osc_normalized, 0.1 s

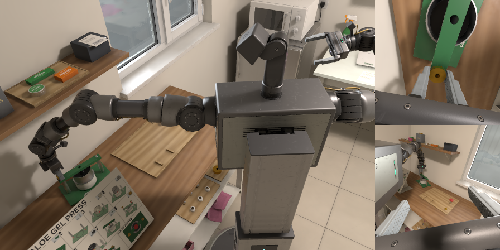R 375 -234 556, -4 99 -15, 92 10 38, 110. L 100 889 145, 0 0 -100, -70 -71 0, 28. Base. Camera -723 218 1156, 74 6 -66, 2 -100 -7

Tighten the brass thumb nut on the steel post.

[0.000, 0.000, 0.000, 0.000, 0.000, 0.000, -1.00, 0.000, 0.000, 0.000, 0.000, 0.000, 0.000, 0.63, 0.000, 0.000, 0.000]
